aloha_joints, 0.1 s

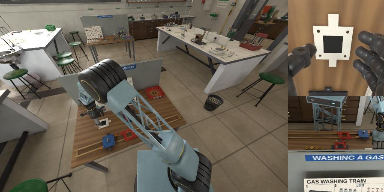R joints -56 47 -2 92 2 40 35, 485 595 847, 1 1 -100, 95 30 1, 72, tips 0 -48 176, 30 46 178, 0 47 178, -30 47 178. Torso joints 492. Camera 20 201 1643, 69 -2 -73, -3 -100 0
[-0.975, 0.814, -0.033, 1.612, 0.032, 0.702, 0.619, 0.47, 0.000, -0.048, 0.176, 0.030, 0.046, 0.178, 0.000, 0.047, 0.178, -0.030, 0.047, 0.178, 0.492]

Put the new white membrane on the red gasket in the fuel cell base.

[-0.973, 0.836, -0.028, 1.611, 0.033, 0.683, 0.615, 0.47, 0.000, -0.048, 0.176, 0.030, 0.046, 0.178, 0.000, 0.046, 0.178, -0.030, 0.046, 0.178, 0.492]
